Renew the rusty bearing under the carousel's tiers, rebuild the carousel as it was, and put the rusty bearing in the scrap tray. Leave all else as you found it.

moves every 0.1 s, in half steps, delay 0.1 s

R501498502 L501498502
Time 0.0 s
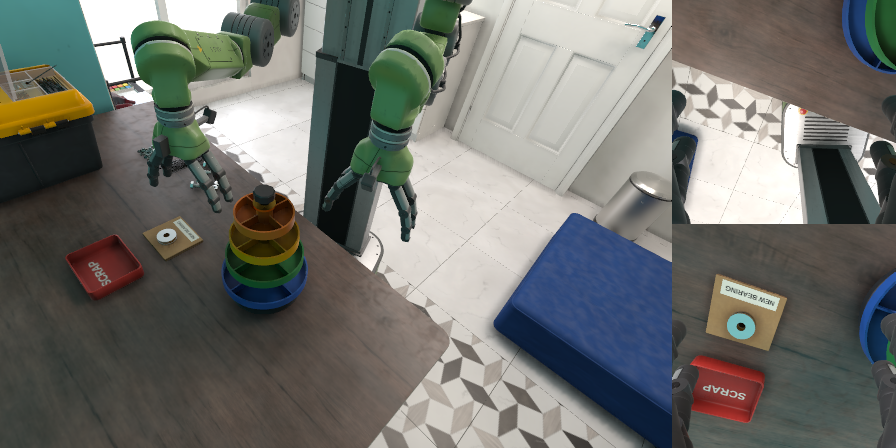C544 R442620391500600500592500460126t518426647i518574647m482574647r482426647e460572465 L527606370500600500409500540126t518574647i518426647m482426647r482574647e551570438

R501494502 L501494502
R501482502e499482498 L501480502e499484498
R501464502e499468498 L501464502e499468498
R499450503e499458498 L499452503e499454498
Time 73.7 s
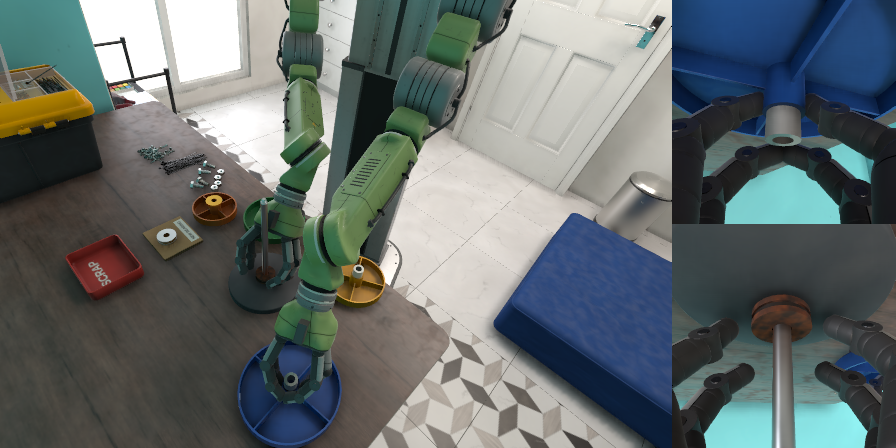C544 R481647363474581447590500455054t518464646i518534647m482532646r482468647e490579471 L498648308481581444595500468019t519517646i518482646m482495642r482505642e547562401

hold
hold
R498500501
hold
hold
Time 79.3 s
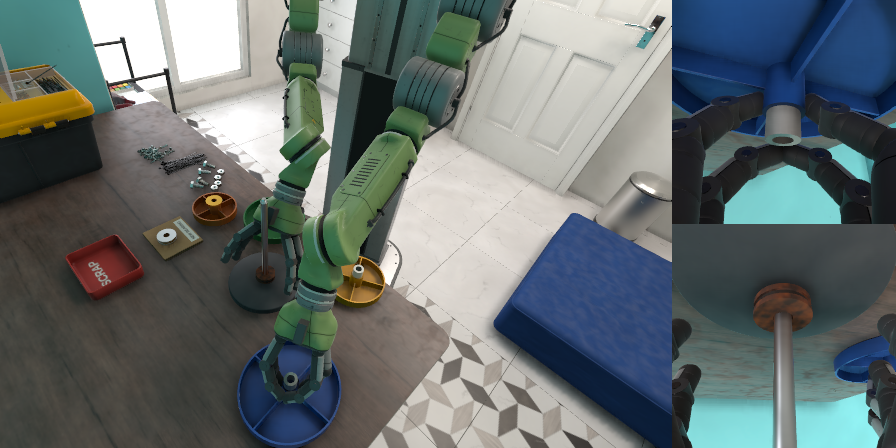C544 R480645363475581447590500457116t519435647i518567647m482567647r482433647e490579472 L498648308482581444595500469021t518518646i518482647m482494642r482506642e547562401

R499510494493482503500t500506500i500489500m500490499r500511500 Lt500501499i500498499m500498500r500502500
R500508496495484502500t500504500i500488500m500490500r500511500 Lt500502499i500499499m500498500r500502500
R499506498496488502500t500505500i500489500m500490500r500511500 L502496504t500506500i500496499m500492501r500508501
Rt500506500i500488498m500489500r500511500 L502490510t500509501i500492500m500485503r500515503
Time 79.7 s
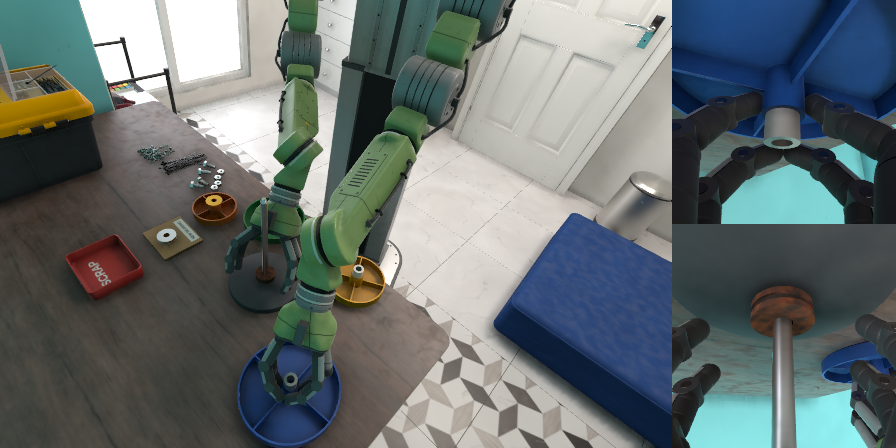C544 R480647361479578441595501468093t519443647i518552647m482554647r482447647e489580473 L498648308483581444596500471026t518521645i518479646m482491642r482509642e547562401

Rt500507499i500488493m500490497r500511495 L506482519t500506501i500494500m500485503r500515503
Rt500508500i500487488m500489493r500511491 L511470534t500502501m500489503r500511503
Rt500508498i500489486m500488486r500512485 L515458548t500498500i500503500m500500502r500501502
Rt500509495i500496494m500489487r500507491 L513450553498508496500t500496500i500504500m500502501
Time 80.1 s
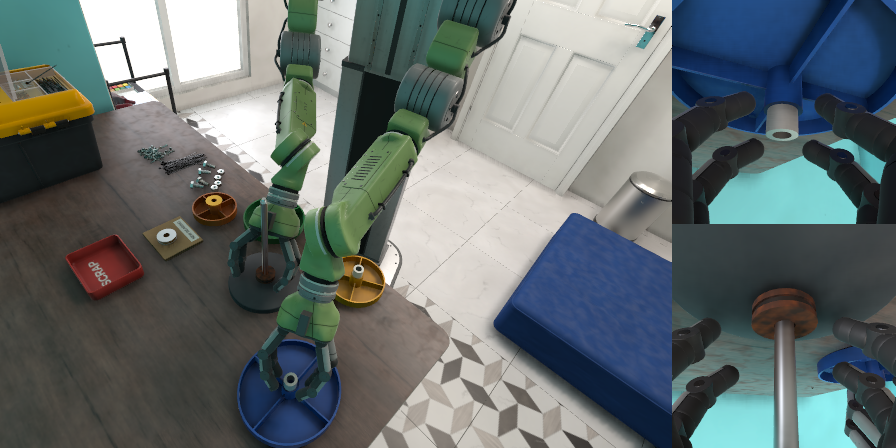C544 R480647361480578440595500469067t519453646i518535637m482540642r482462640e489580474 L500644313483581444596500471039t518528646i518473646m482476646r482524646e553571412

Rt500509491i500497495m500496493r500503493 L507448550500516489500t500495500i500504500m500504500
Rt500509488i500499498m500498496r500502497 L497452543501532478500t500496500i500504500m500503500r500496500
Rt500511492i500496499m500496499r500504499 L489452534501546469500t500496500i500504500
Rt500518496i500480491m500479490r500520491 L483448530501558462500t500499500i500501500m500500501r500500501
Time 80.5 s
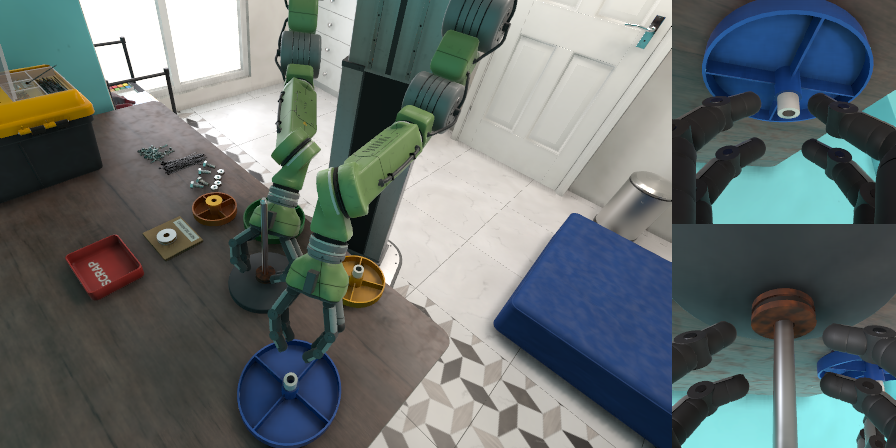C544 R480647361480578440595500469049t519466635i518531631m482532631r482468631e489580474 L501634323483583447588490454028t518522646i518478646m482480646r482520646e556574419

Rt500498501i500501500m500500499r500500499e499502498 L481446531502564460500t500493498i500509497m500510497r500490497e487478495
Rt500496497i500506501m500506501e499504498 L481446535503568459500t500498500i500501500m500501500r500499500e483474492
Re499504498 L481446535504568461500t500494499i500509498m500510497r500490497e482474490
L481448535503570463500t500502501i500498502m500496501r500504501
